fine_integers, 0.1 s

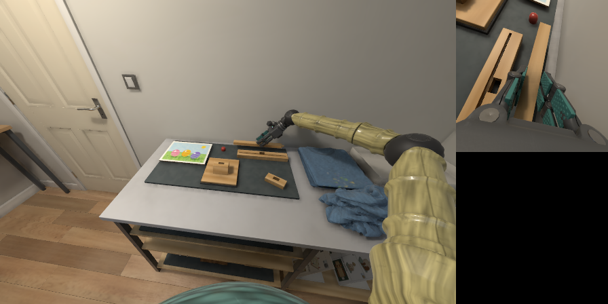R 907 -366 878, 20 63 -75, 95 -30 1, 29. Base. Camera 136 -16 1409, 79 -14 -60, -17 -98 0
90694,-36601,87809,-21028,-15483,-7958,2916,0,0,0

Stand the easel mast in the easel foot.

90726,-36559,89086,-21019,-15489,-7938,50,5,1,1
